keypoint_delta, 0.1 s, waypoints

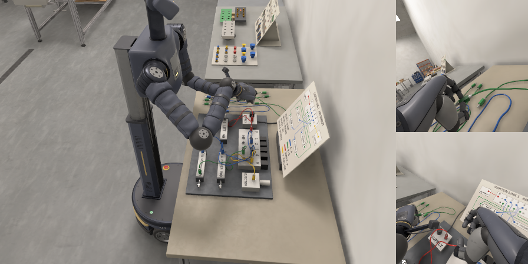R 200 1006 1383, 2 91 40, 98 -11 19, 12, tips 17 28 106, 17 66 108, 6 44 74, -10 40 66, -21 39 59. L 240 1161 1632, 46 85 28, -40 48 -78, 2, tips 18 -34 106, 18 -57 108, 6 -45 64, -10 -42 57, -22 -41 51. Base. Camera 1250, -3 66 75, 100 4 0

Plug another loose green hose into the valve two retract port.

R527501583508499505499498506t500500500i500500500m499500500r500500500l499500500 L481481522527490444531495432t500492496i502510494m500500500r500500500l500500500 B500500500
